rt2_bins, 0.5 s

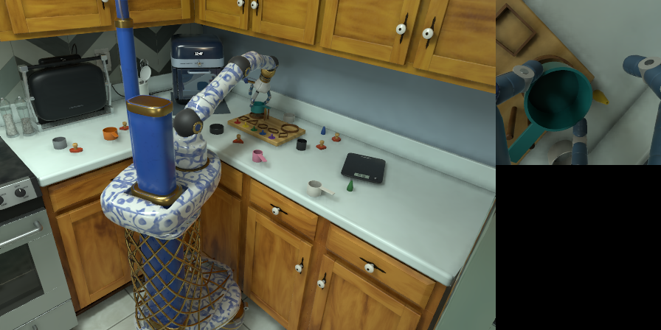R 726 -14 112, 23 36 -90, 97 -9 21, 90, tips 0 -49 147, 51 29 147, -44 28 147. Base. Camera -1049 -700 795, 81 32 -50, 40 -92 4

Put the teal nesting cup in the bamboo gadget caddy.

0 128 128 122 128 128 128 121 128 128 128 128 128 128 128 128 128 128 128 128
